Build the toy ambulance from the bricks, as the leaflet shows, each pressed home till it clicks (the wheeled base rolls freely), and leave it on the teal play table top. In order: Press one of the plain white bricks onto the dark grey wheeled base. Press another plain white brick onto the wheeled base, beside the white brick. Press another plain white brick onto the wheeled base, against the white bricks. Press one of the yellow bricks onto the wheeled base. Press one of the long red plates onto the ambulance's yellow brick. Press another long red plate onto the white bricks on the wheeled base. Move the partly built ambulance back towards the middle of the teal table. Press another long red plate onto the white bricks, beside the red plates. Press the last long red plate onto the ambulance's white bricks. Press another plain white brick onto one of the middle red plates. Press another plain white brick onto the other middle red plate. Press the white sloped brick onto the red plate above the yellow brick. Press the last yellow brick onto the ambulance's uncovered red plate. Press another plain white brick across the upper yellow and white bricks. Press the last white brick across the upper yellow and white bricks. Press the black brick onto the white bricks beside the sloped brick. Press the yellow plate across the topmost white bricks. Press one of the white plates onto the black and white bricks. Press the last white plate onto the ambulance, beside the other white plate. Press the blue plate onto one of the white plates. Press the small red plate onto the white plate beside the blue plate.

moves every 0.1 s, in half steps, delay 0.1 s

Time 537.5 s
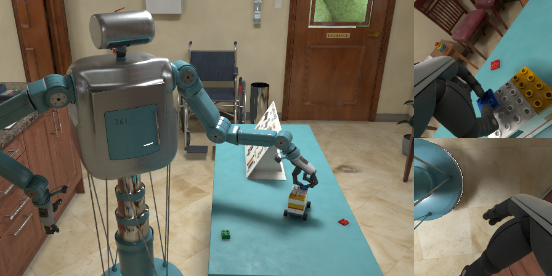C524 R352734596503555583491583446096t515488623i521606624m504606625e306630565 L603717621501600500407500536008t518469607i518438608m507455563e515668660

L500502500500502500500m500500501
L502506501500504500500
L502506501500504500500
hold
L499500502
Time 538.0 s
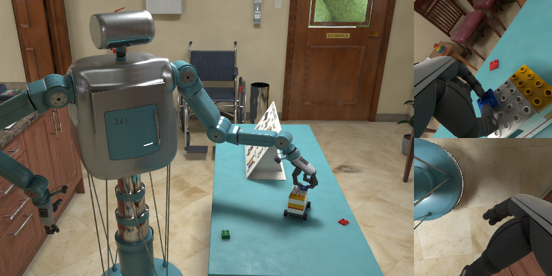C524 R352734596503555583491583446096t515488623i521606624m504606625e306630565 L603718621501600500408500538008t518469607i519438608m507455564e515667660

hold
hold
hold
L500498500500498500500
L500500500
L500504500
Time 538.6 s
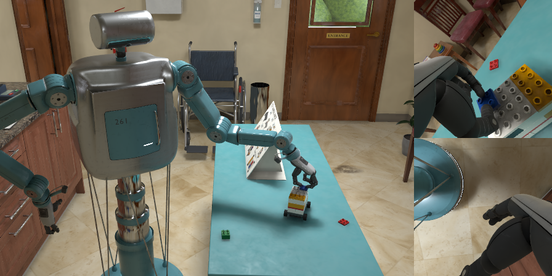C524 R352734596503555583491583446096t515488623i521606624m504606625e306630565 L603717622501600500407500538008t518469607i519438608m507455564e515667660

L500510500
L500512500
Li500506497
L500510500t500495498
Lt500494497i501507496m500500499
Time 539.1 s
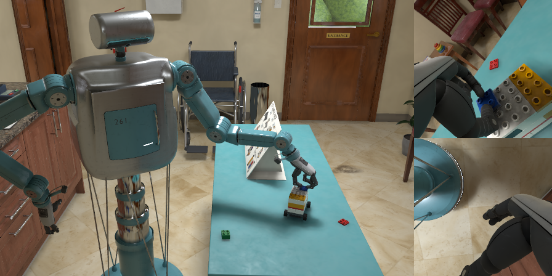C524 R351734596503555583491583446096t515488623i521606624m504606625e306630565 L603718622501600500407501538008t517469607i518438608m507455564e515667660

Lt501493497i502508496
L500510500t501492497i502509496
L499518502t501491497i502510496
L499526502t500491496
L499528502
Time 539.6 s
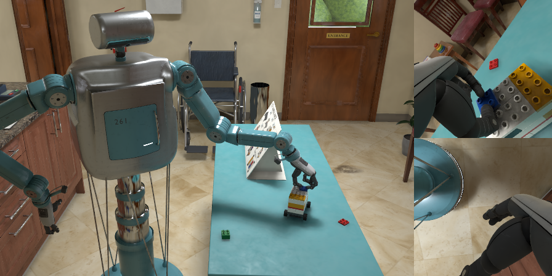C524 R351734596503555583491583446096t515488623i521606624m504606625e306630565 L603719622501600500407501538008t518470607i519438608m507455563e515667660

L498528504
L499530502
hold
hold
hold
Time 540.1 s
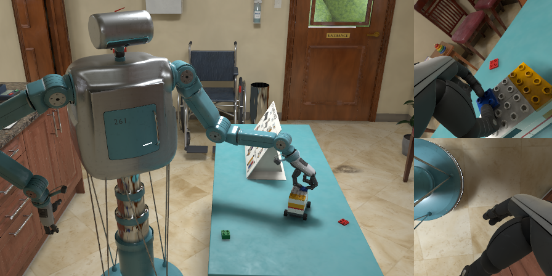C524 R351734596503555583491583445096t515488623i521606624m504606625e306630565 L603719622502600499407502538008t518470606i519438607m507455563e515667660

L497516501t500495498i500505498
L498504499t500499500i500501500
L498498499t500501500i500499500
L500494500t500502500i500498500
L500490500t500503500i500497500
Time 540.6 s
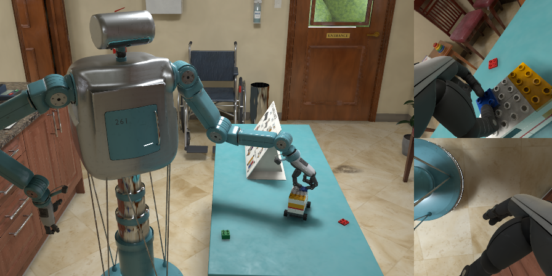C524 R352734596503555583491583445096t515488623i521606624m504606625e306630565 L603719622500600500407500538009t518470606i518437607m507455563e515668660

L500486500t500503500i500496500m500500502
L500492500m500501506
Li499498500
Lm500500506
Lm500500506
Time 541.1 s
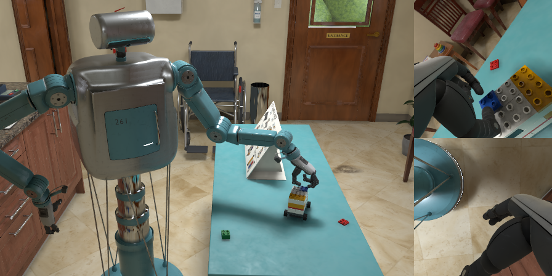C524 R352734596503555583491583446096t515488623i521606624m504606625e306630565 L603717622501600500407500538014t518473606i518433607m507456568e515667661

L500496500
L500480500
L500464500
L500472500m500500501
hold
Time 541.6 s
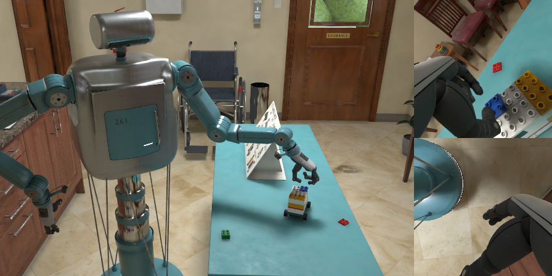C524 R352734596503555583491583446096t515488623i521606624m504606625e306630565 L603712622501600500407501538014t518473606i517433607m507456574e515667661

hold
hold
L500498500
B500501499
B501504492
B503511480
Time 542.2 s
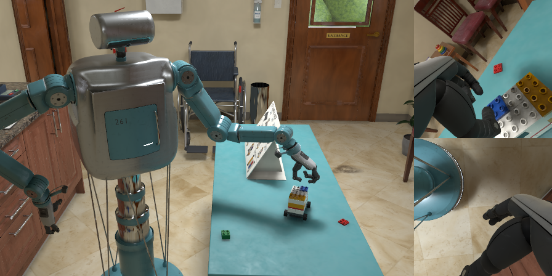C524 R352734596504555583491583446096t515488623i521606624m504606625e306630565 L603711621501600500407501538014t518473606i517433607m507456574e516667662

B506519465
B508525452
B510531442
B512535434
B513537429
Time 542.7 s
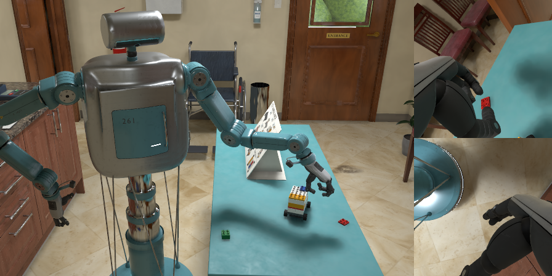C524 R362734612520555581480583448096t515488623i521606624m504606625e311630590 L613711587501600500417501555014t518473606i517433607m507456574e536667644

B513537428
B513536431
L500500500 B512534436
B510530443
B508524453
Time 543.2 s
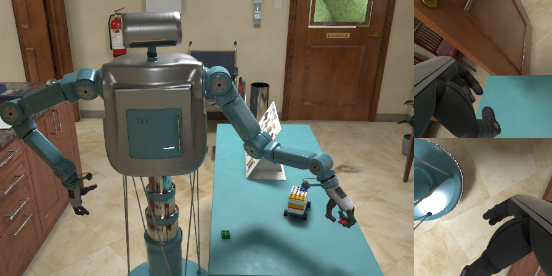C524 R380733628540555574468583455096t515488623i521606624m504606625e325630620 L617712541500600500433500574014t518473606i517433607m507456574e556667615

B505517466
B503510481
hold
hold
hold
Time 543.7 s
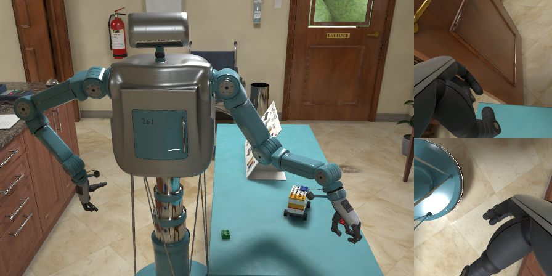C524 R385734632544555571465583457096t515488623i521606624m504606625e330630628 L616712529501600500438500579014t518473606i517433607m507456574e560667607

hold
hold
L511498523
L519498550
L528510577
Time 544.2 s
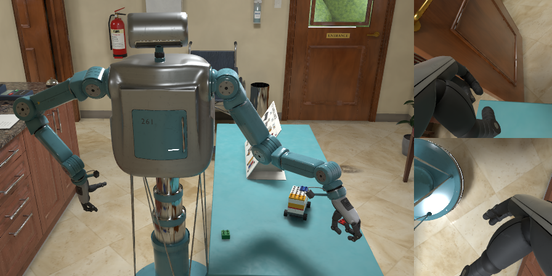C524 R385734632544555571465583457096t515488623i521606624m504606625e329630627 L617711532501600500438501579014t518473606i517433607m507456574e560667608

L534526593
L535536603
L537538604
L539538605
L538538607
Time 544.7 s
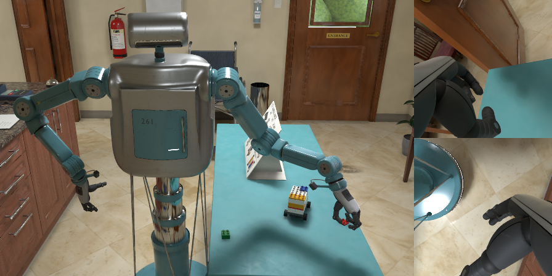C524 R385734632544555571465583457096t515488623i521606624m504606625e330630627 L627720560501600500439501579014t518473606i517433607m507456574e561665628

L538538607
L537538604
L538538602e509486522
L535540599e512488513
L530540587e517490502
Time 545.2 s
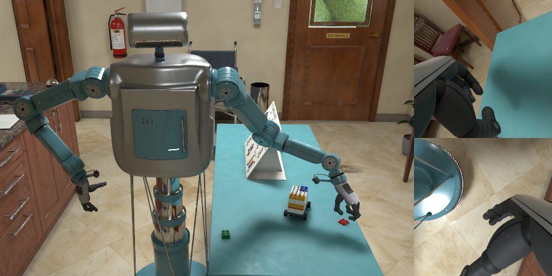C524 R385734632544555571465583457096t515488623i521606624m504606625e330630627 L637729585500600499438501579014t518473606i517433607m507456574e562661636

L525538571
L516538544502500501500
L510536521
L504524506
hold
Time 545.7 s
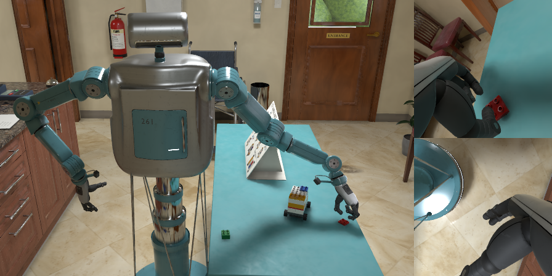C524 R385734632544555571465583457096t515488623i521606624m504606625e329630627 L642739598500600500438500579014t518473606i517433607m507456574e567659633

L499502502
hold
hold
L498508499
L497516501500498500500
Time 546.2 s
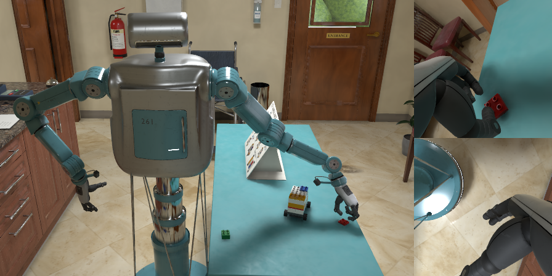C524 R385734632544555571465583457096t515488623i521606624m504606625e330630627 L641740599500600500438500579014t518473606i517433607m507456574e567659631

L500522500
L500522500t500497500i500502500
L500518500t500495500i500505500
L500512500
Li501505500
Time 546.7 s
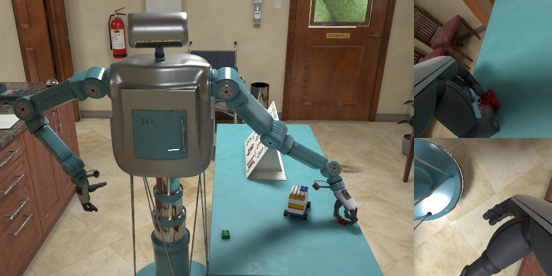C524 R385734632544555571465583457096t515488623i521606624m504606625e330630627 L641745599500600500438500578009t518470606i518436608m507456574e569659627

Lt500503500i501504501
Lt500501499i500501499
Lt500497498i500503498m500500497
L499498502t501492497i501505497
L502472501500502500500i501506497m500500497
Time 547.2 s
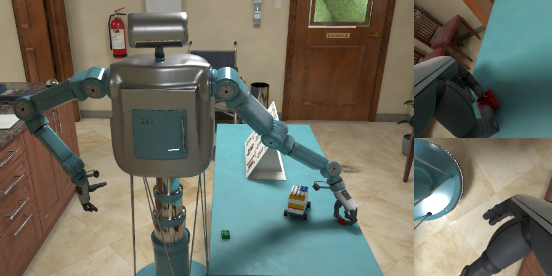C524 R385734632544555571465583457096t515488623i521606624m504606625e330630627 L641745599500600500438500578008t517470606i518438607m507456573e569659626

L500442500500504500500t501492497i502509497m500500497
L494412504500516500500m500500497
L486394506500530500500t500492496m500500497
L473388513500542500500
L458392521499550502500t500491496i501509495m500500497
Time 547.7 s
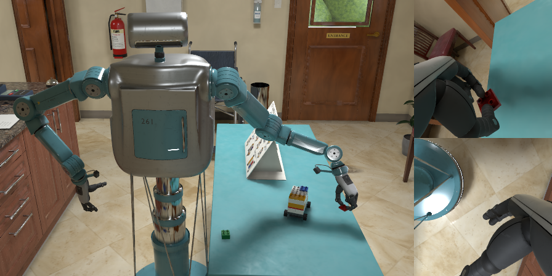C524 R385734632544555571465583457096t515488623i521606624m504606625e330630627 L640725600501600501450500587007t518470607i519439608m507456568e565657641

L438410534499556502500
L419430544499558502500m500500497
L404458552499560502500
L398480556499560502500i502510495m500499498
L395494557498556504500
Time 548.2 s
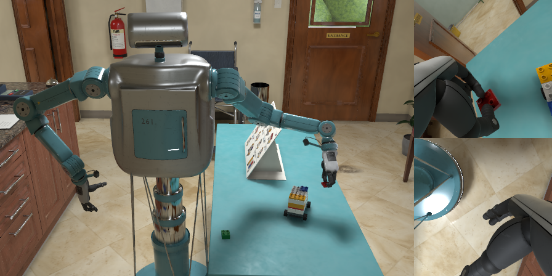C524 R385734632544555571465583457096t515488623i521606624m504606625e330630627 L620706610501600501499499600007t518470607i518439608m507456564e559649659

L398504556498550504500
L413518548499540502500
L432532537499530502500
L460542522499518502500
L482542509499508502500
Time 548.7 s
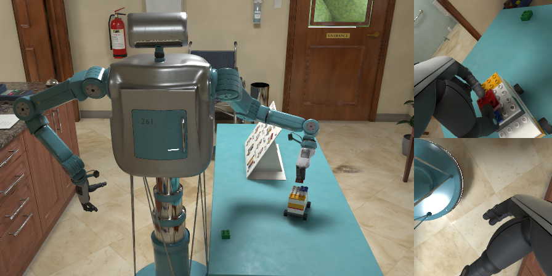C524 R385734632544555571465583457096t515488623i521606624m504606625e330630627 L597710623500600500535500594008t518470607i519439608m507455563e546647669

L495526502
hold
L500502500
hold
hold
L499504502500504500500
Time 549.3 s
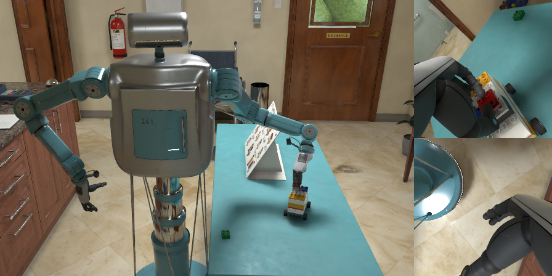C524 R385734632544555571465583457096t515488623i521606624m504606625e329630627 L596715623500600500537500593008t518470607i519439608m507455563e545649668

L499508502500506500500
L499510502
L500508500
L500504500
L500502500
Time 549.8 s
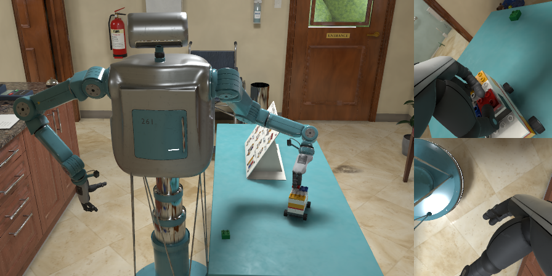C524 R385734632544555571465583457096t515488623i521606624m504606625e330630627 L596717624500600500539500592008t518470607i519439608m507455563e546649667

hold
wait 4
L500502500
hold
L501502498
L501502498
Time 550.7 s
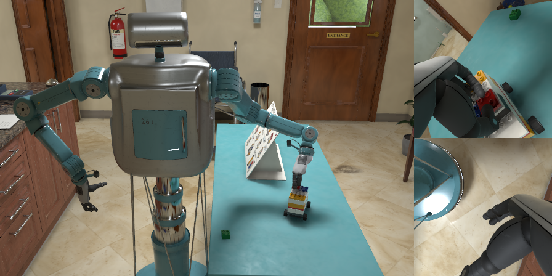C524 R385734632544555571465583457096t515488623i521606624m504606625e330630627 L596718623500600500539500592008t518470607i519439608m507455563e546649667

L501504498
L500508500
L502514501
L502520501
L502524501
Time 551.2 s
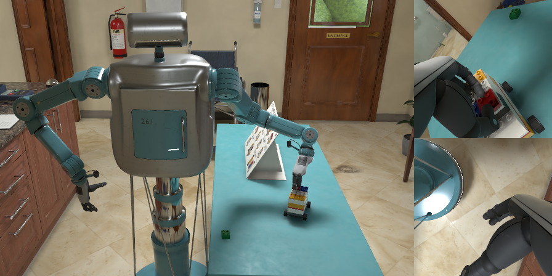C524 R384734632544555571465583457096t515488623i521606624m504606625e330630627 L596719623500600500539500592008t518470607i519438608m507455563e546650666

L503524499
L502528501
L504528502
hold
hold
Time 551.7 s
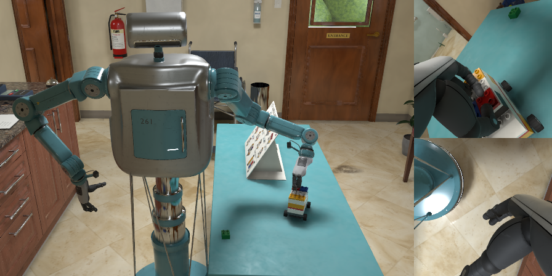C524 R384734632545555571465583457096t515488623i521606624m504606625e330630627 L596719623500600499540501592008t519469605i519437606m507455563e547650666

L501514503t500494498i501507498
L499504502t500499500i500502500
L499500502t500501500i500499500
L500496500t500502500i500498500
L500490500t500503501i500497500
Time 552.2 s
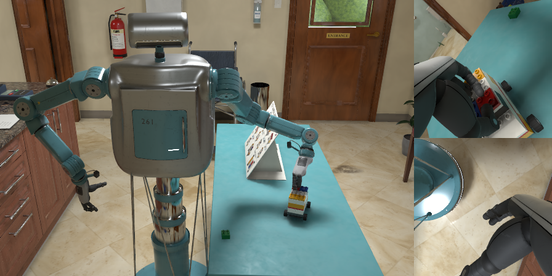C524 R385734632544555571465583457096t515488623i521606624m504606625e330630627 L596719624500600500539500592009t519470606i519437607m507455563e546650666

L500488500t499503500m500501503
L500492500i499498501m500501506
Lt499501500i499498501m500500506
Lm500500506
Li499499500m500500505
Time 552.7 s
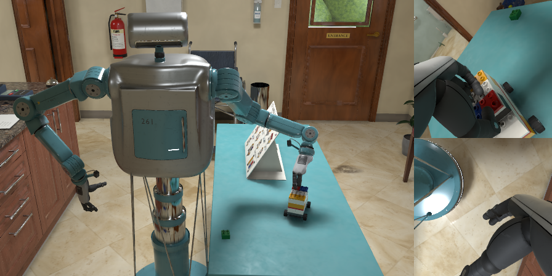C524 R385734632544555571465583457096t515488623i521606624m504606625e329630627 L596717623500600500539500592013t518473606i518433608m507456569e546649667

L499496502
L502472505
L507446517t500503500i500497500
L517438542500502500500t499508501i499492500m500500501
L527442565t498511503i498487504e505480512
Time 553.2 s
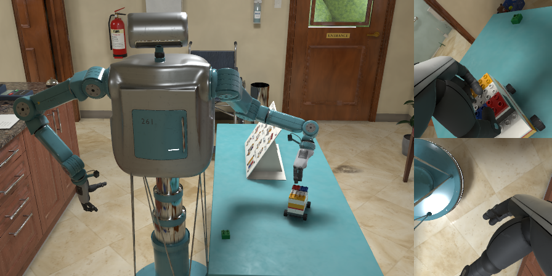C524 R385734632544555571465583457096t515488623i521606624m504606625e329630627 L597710626500600500539500592017t517475606i517431608m507456574e546647669

L530450569t497513508i498487509e508486506
L525462557i499491508
L515478532i500496504
L505492512t499503502
Lt500501501
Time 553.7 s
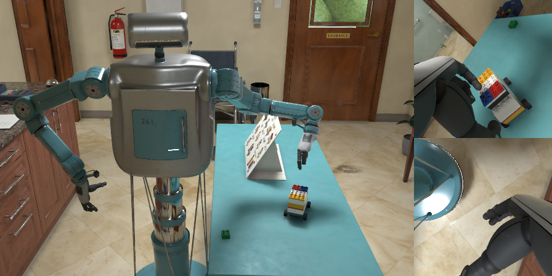C524 R385734632544555571465583457096t515488623i521606624m504606625e329630627 L603700639500600500540500592039t514490615i515416617m507456574e548641672

Lt501501501
hold
hold
hold
hold
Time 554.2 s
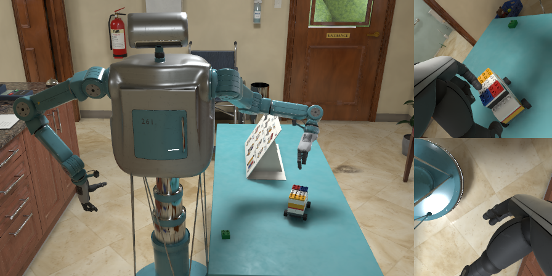C524 R385734632544555571465583457096t515488623i521606624m504606625e329630627 L603700640500600500540500592040t515491616i515415617m507456574e548641672

hold
hold
hold
hold
hold
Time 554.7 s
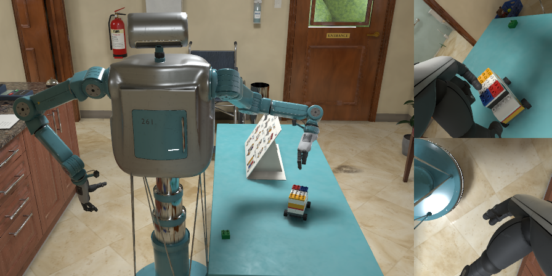C524 R385734632544555571465583457096t515488623i521606624m504606625e329630627 L603700640500600500540500592040t515491616i515415617m507456574e548641672

done
